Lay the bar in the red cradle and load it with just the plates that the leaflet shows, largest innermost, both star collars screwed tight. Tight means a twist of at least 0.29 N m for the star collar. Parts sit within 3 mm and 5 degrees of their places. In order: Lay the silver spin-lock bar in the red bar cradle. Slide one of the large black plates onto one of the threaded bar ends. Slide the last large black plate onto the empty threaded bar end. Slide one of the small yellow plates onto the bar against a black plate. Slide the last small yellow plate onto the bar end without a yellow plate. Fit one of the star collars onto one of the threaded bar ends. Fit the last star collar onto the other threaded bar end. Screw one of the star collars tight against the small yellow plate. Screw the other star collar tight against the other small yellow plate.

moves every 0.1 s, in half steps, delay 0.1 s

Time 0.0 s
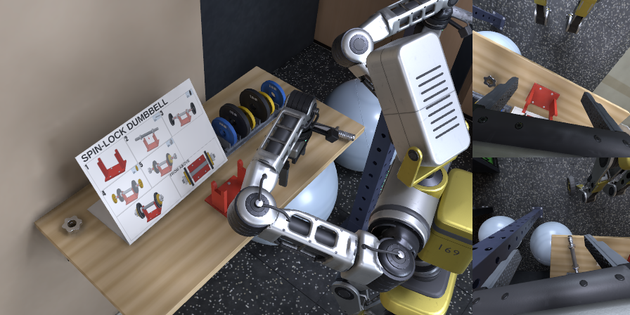C548 R635727543500600500454500411110e574689510 L538750463500600500454500411110e509706397

hold
B500500504
B500500514
B500500528
B500500541
R498500500 B500500553
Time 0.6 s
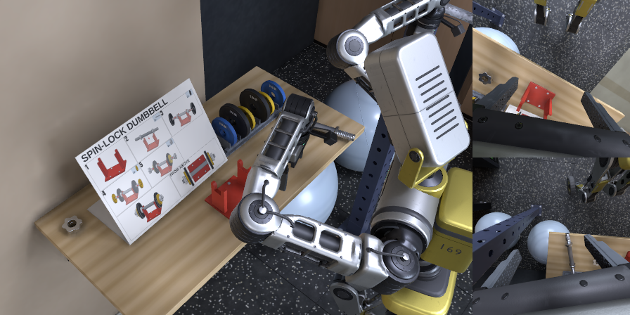C548 R629727544500600500460500409110e570689508 L536750458500600500460500409110e510706393

R498500500 L500500498 B500500562
B500500569
R498500498 L500500498 B500500573
B500500574
B500500572
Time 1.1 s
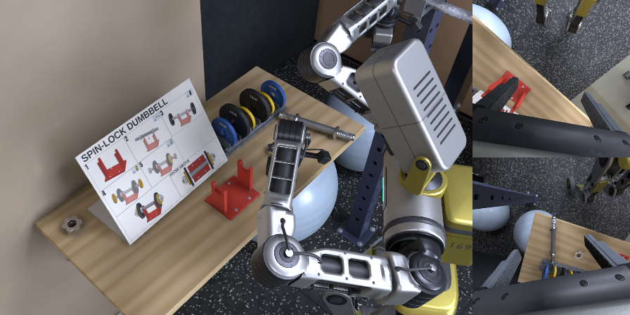C548 R598727544500600500483500401110e552689495 L530750437500600500484500401110e521706369

L500500500 B500500568
B500500561
B500500552
B500500540
R502500502 L500500502 B500500527
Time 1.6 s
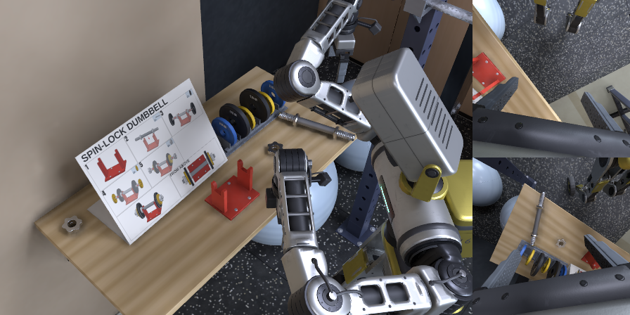C548 R571727537500600500506500400110e536690478 L529750418500600500507500400110e537706348

B500500513
R502500502 B504500503
L500500502 B515500500
B529500500
B541500500
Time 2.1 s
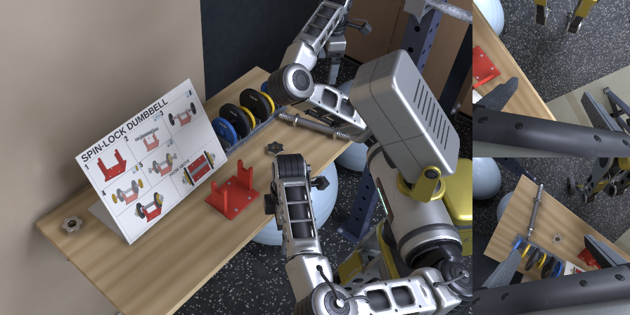C548 R564727535500600500510500401110e531689474 L526749415500600500510500401110e538706344

B551500500
B558500500
B562500501
R498500500 B562500501
B559500500
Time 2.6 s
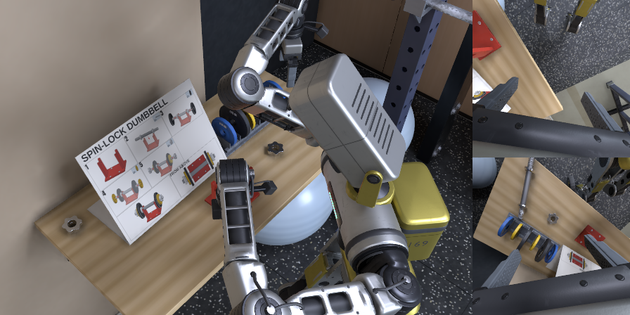C548 R534727532500600500510500401110e504689471 L496750411500600500510500401110e511706341

B554500500
B545500500
B534500500
B522500500
hold
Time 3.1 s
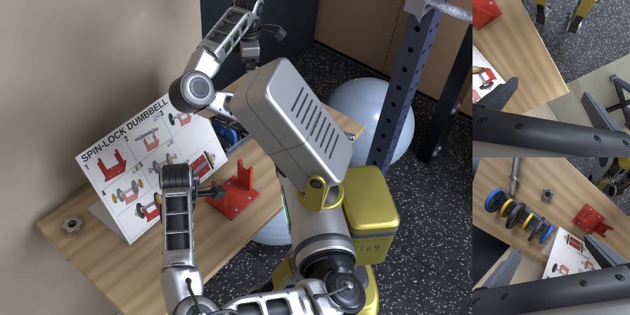C548 R508727530500600500510500401110e475689468 L470750409500600500510500401110e482706338

B501500495
B499500485
B500500474
B500500464
R502500502 L500500502 B500500455
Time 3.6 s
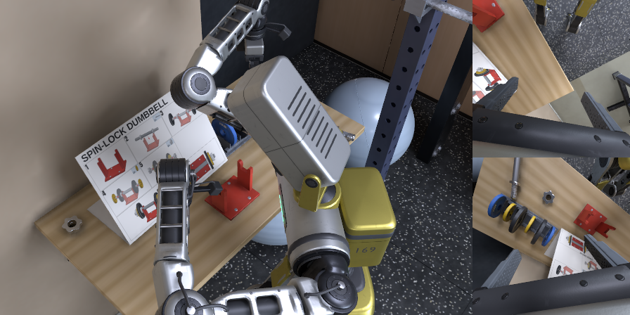C548 R514727532500600500505500400110e477689471 L470750413500600500505500400110e478706342

B500500446
B501500438
B501500432
B500500427
R502500500 L500500502 B500500424
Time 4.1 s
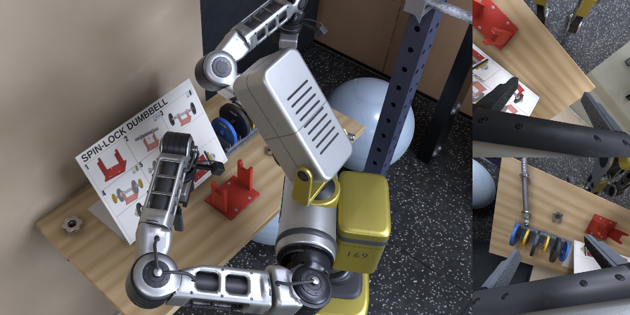C548 R544727539500600500479500402110e494689491 L471750435500600500479500402110e460706365

B500500422
B500500421
B500500421
B500500423
B500500427
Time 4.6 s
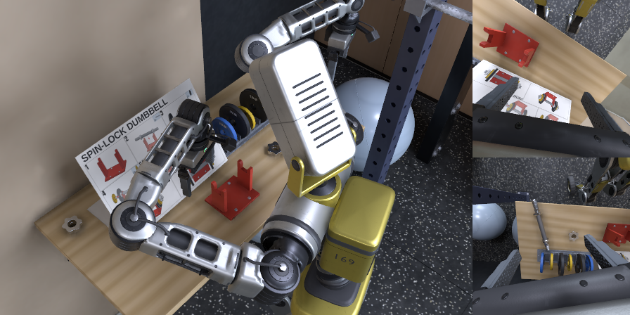C548 R577727537500600500454500411110e513689503 L479750457500600500454500411110e451706389

B500500432
B500500439
B500500446
R498500500 B500500455
L498500498 B500500464
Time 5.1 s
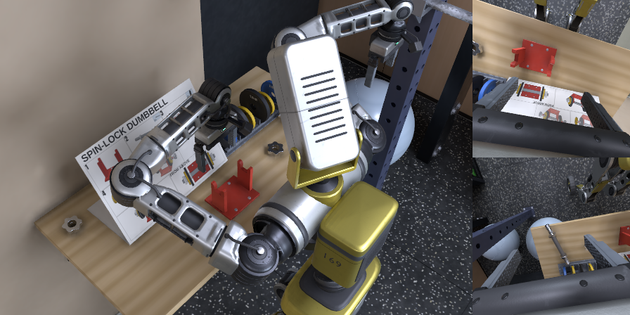C548 R604727529500600500435500424110e535689511 L490750474500600500435500424110e447706416

B500500474
R498500500 B500500485
hold
R498500500
hold
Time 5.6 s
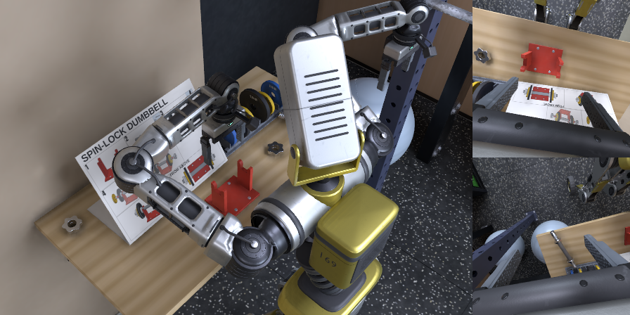C548 R611727525500600500430500429110e542689512 L494750478500600500430500429110e446706425

hold
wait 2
R504502496498500500500
R509504489494498499500
R512508483490498499500e508512517
R516510476486498499500e512518525
